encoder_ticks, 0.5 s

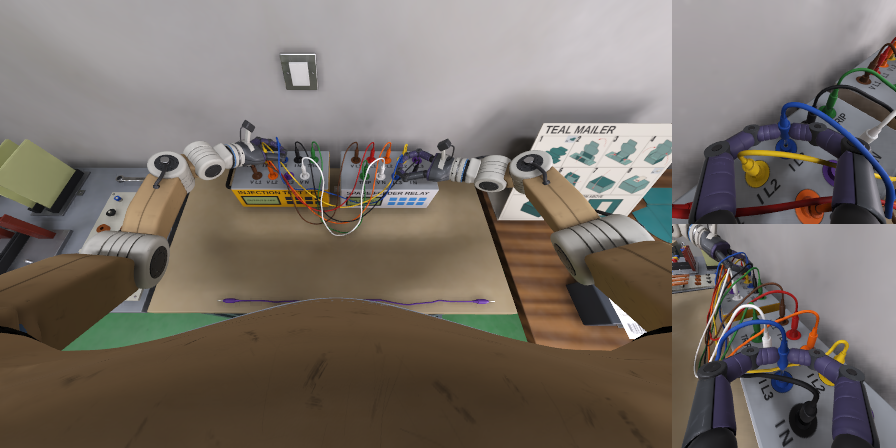R joints 37 29 -29 54 -55 17 105, 536 -183 166, 47 81 -35, 87 -50 0, 6, tips 0 -12 130, 0 11 130. L joints 31 14 -9 62 -45 -18 104, 603 170 163, 68 -57 -47, -65 -76 0, 7, tips 0 13 130, 0 -11 131. Torso joints 672. Base. Head 0 63. Camera 79 -1 671, 45 0 -89, 0 -100 0
2467,2383,1719,2661,1425,2244,3247,6,0,-12,130,0,11,130,2406,2210,1948,2752,1533,1843,3237,7,0,13,130,0,-11,131,672,0,0,2048,2048,2764

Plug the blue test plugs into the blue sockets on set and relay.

2480,2370,1694,2602,1434,2275,3215,0,0,-2,124,0,-5,120,2409,2205,1940,2708,1549,1871,3207,0,0,0,122,0,9,118,672,0,0,2048,2046,2763
